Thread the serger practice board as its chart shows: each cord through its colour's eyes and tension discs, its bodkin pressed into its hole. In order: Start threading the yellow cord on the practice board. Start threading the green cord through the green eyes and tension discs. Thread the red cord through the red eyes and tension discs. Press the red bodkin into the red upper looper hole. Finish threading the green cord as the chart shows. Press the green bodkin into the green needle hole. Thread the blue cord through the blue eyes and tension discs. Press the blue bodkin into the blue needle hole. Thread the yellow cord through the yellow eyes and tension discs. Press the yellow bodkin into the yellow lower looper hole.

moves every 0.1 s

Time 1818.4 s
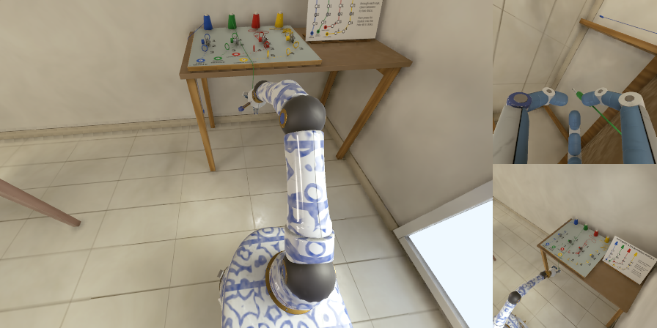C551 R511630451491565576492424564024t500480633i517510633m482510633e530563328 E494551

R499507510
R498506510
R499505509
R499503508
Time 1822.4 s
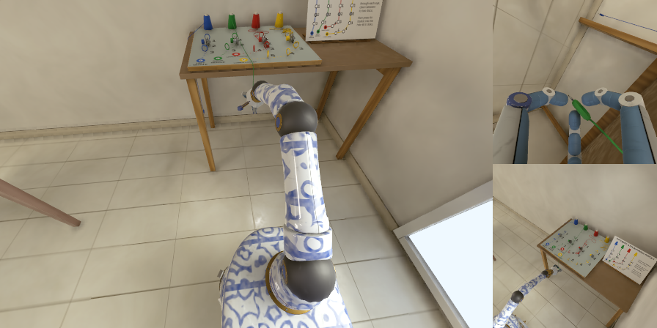C551 R509633457491565576493424564024t500480633i517510633m482510633e529569333 E494551

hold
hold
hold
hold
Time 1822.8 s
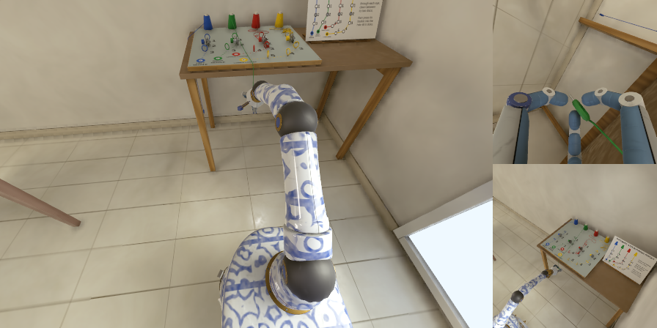C551 R509633457491565576493424564024t500480633i517510633m482510633e529569333 E494551

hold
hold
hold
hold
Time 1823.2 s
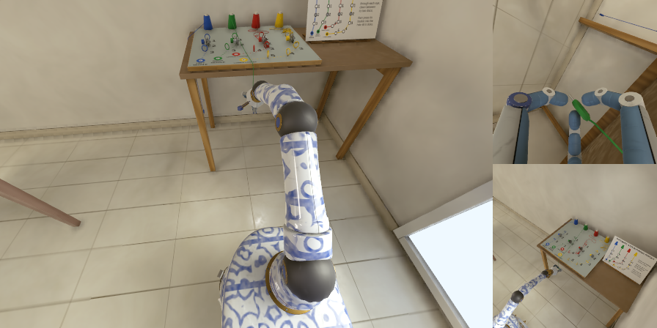C551 R509633457491565576493424564024t500480633i517510633m482510633e529569333 E494551

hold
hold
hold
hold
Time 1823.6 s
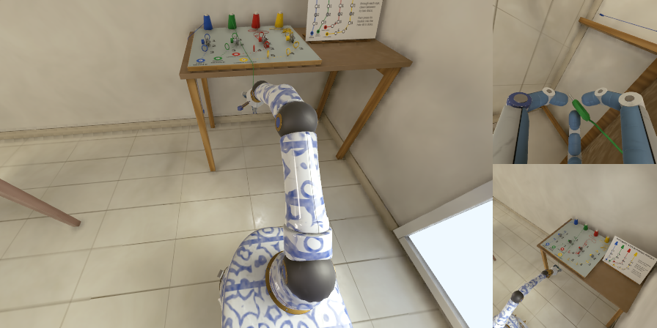C551 R509633457491565576493424564024t500480633i517510633m482510633e529569333 E494551

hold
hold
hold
Rt500504500i497498500m503498500
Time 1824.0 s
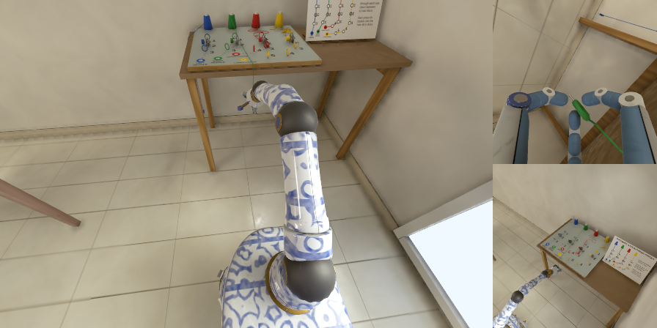C551 R509633457491565576493424564024t500480633i517510633m482510633e529569333 E494551

Rt500505500i495498500m505498500
Rt500505500i495498500m505498500
Rt500505500i499500500m505498500
Rt500501499i498499499m502499499
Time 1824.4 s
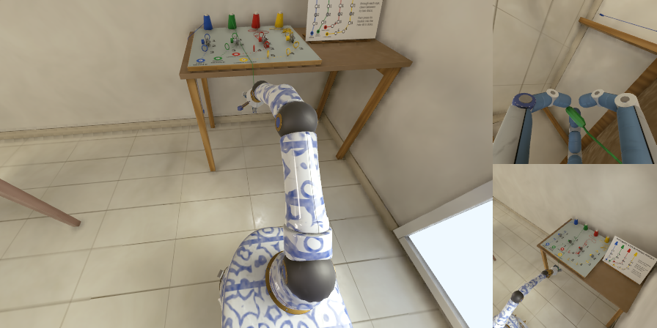C551 R509633457491565576493424564014t500486633i513508633m487508633e529569333 E494551

Rt500501498i497498498m503498498
Rt500500499i499499499m501499499
Rt500502500i498499499m502499499
hold
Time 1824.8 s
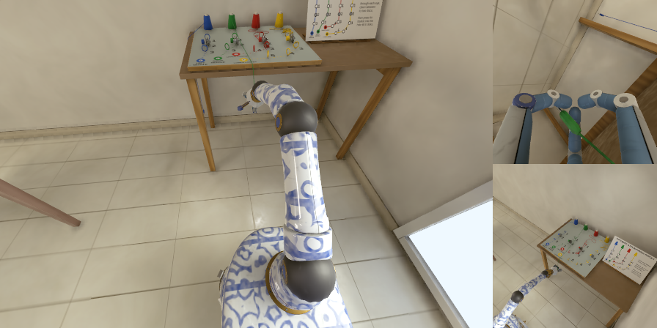C551 R509633457491565576493424564010t500487632i511507632m490506632e529569333 E494551

Rt500501500
Ri500500501m500500501
Rt500501500i499499500m501499500
Rt500500501i500499501m499500501
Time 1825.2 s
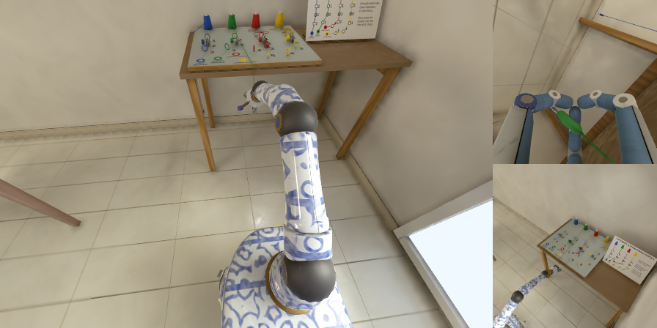C551 R509633457491565576493424564008t500488632i511507632m490506632e529569333 E494551

Rt500501500i499499499m501499499
Rt500500501i500500501m499500501
hold
hold
